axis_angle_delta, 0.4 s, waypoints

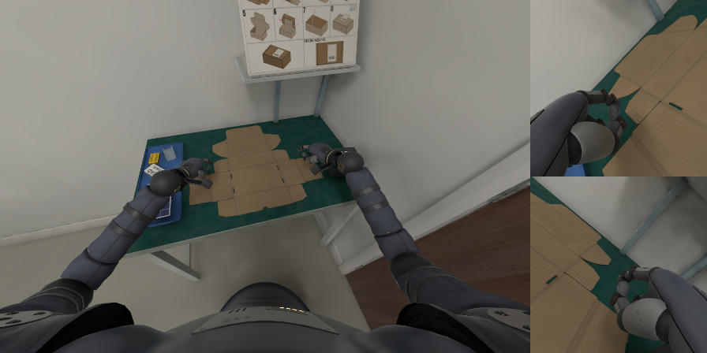R 629 -181 823, 30 13 -95, 89 33 32, 0, tips 33 78 94, 29 110 121, 5 40 64, -10 38 59, -22 37 55. L 551 239 821, 26 -2 -97, -96 9 -26, 0, tips 32 -78 94, 29 -110 121, 6 -40 64, -10 -38 58, -22 -37 55. Base. Head 0 52. Camera 126 0 1368, 62 0 -79, 0 -100 0

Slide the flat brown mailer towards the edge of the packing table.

right position: 4.9 1.6 -4.8; rotation: -0.77 0.60 0.24 4.3; thumb: 0.0 0.1 0.1; index: 0.0 0.0 0.0; middle: 0.0 0.0 0.0; ring: 0.0 -0.1 0.1; little: 0.0 0.0 0.0
left position: 2.0 1.9 -4.6; rotation: 0.08 0.35 0.93 3.2; thumb: 0.0 0.0 0.0; index: 0.0 0.0 0.0; middle: 0.0 0.0 0.0; ring: 0.0 0.0 0.0; little: 0.0 0.0 0.0
base: 0.0 0.0 0.0
head: 0.0 -0.1
